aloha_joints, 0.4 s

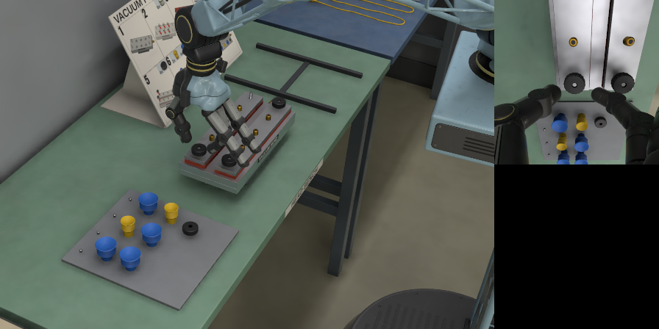R joints -61 59 -56 111 68 50 156, 639 202 121, 1 0 -100, -99 16 0, 41, tips 0 -33 175, 30 120 161, 0 31 178, -30 125 156. Torso joints 662. Base. Camera 105 1472 1144, 25 -75 -62, -93 -35 5
[-1.056, 1.034, -0.972, 1.945, 1.179, 0.876, 2.721, 0.27, 0.000, -0.033, 0.175, 0.030, 0.120, 0.161, 0.000, 0.031, 0.178, -0.030, 0.125, 0.156, 0.662, 0.000, 0.000, 0.000]

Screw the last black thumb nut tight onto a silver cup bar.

[-1.165, 0.983, -0.938, 1.923, 1.099, 0.857, 2.491, 0.27, 0.000, -0.033, 0.175, 0.030, 0.122, 0.159, 0.000, 0.031, 0.178, -0.030, 0.126, 0.156, 0.661, 0.000, 0.000, 0.000]
